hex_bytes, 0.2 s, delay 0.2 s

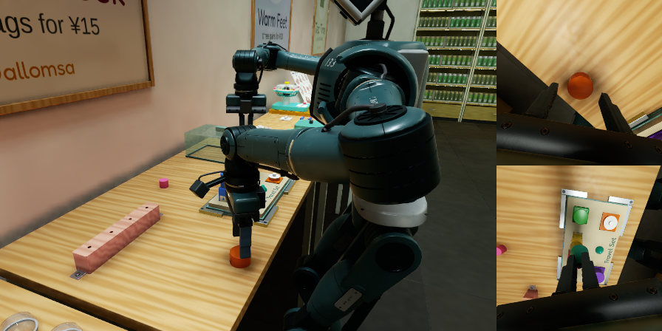R -4 262 907, 1 100 0, 100 -1 -2, 9. L -11 381 555, 0 100 -1, -22 1 98, 67. Base. Camera 1283, 0 36 93, 100 -1 0

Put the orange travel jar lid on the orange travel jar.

7138DB97D7F0805801ECD80080080080080080063F800800800
